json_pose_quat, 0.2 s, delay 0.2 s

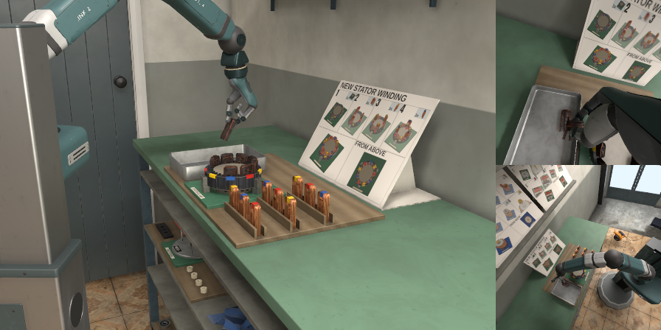R 534 -384 170, 17 50 -85, -1 -86 -51, 0, tips 11 37 123, 17 55 125, 7 45 63. Base. Camera -870 -470 462, 96 3 -29, 3 -100 -1
{"arm": {"position": [0.534, -0.384, 0.170], "rotation": [0.265, -0.961, 0.028, -0.078], "gripper": 0.000, "thumb": [0.011, 0.037, 0.123], "index": [0.017, 0.055, 0.125], "middle": [0.007, 0.045, 0.063]}, "base": [0.000, 0.000, 0.000]}

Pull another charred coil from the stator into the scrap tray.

{"arm": {"position": [0.589, -0.399, 0.133], "rotation": [0.314, -0.946, 0.071, -0.027], "thumb": [0.023, 0.070, 0.105], "index": [0.024, 0.022, 0.104]}}
